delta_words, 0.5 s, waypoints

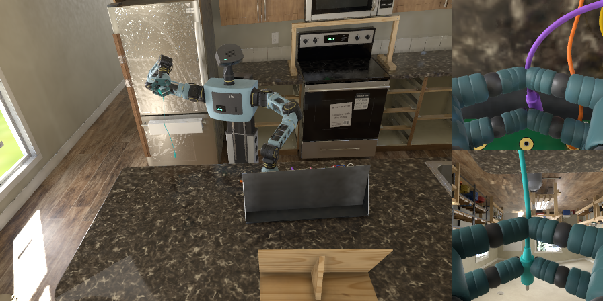R -405 661 1611, -8 58 -81, 100 0 -10, 0, tips 19 -4 108, 19 6 108, -19 9 107, -19 -10 107. L 137 1079 1301, 0 100 0, 100 0 1, 0, tips 19 4 108, 19 -6 108, -19 -5 105, -19 5 104. Base. Camera 1146, -5 54 84, 100 8 0

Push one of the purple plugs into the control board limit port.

R right 0 open 1t500512489i500481481m500482484r500518484 L right 0t500487489i500519482m500513488r500487488 B500500500
